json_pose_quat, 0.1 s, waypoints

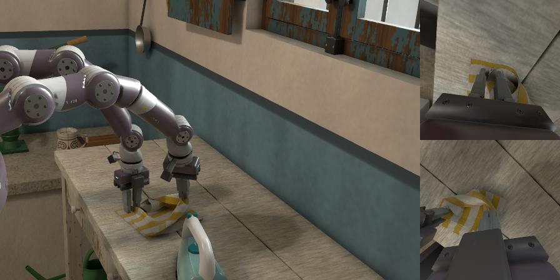R 634 -48 94, 20 23 -95, 78 -62 1, 3. L 514 63 16, 1 0 -100, 98 19 1, 22. Camera 26 -1421 795, 42 84 -34, 90 -43 5
{"right": {"position": [0.634, -0.048, 0.094], "rotation": [0.061, -0.889, -0.431, -0.142], "gripper": 0.003}, "left": {"position": [0.514, 0.063, 0.016], "rotation": [0.002, 0.635, 0.773, 0.002], "gripper": 0.022}}

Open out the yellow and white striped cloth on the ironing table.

{"right": {"position": [0.634, -0.050, 0.094], "rotation": [0.062, -0.890, -0.430, -0.142], "gripper": 0.000}, "left": {"position": [0.514, 0.062, 0.016], "rotation": [0.002, 0.637, 0.771, 0.003], "gripper": 0.007}}
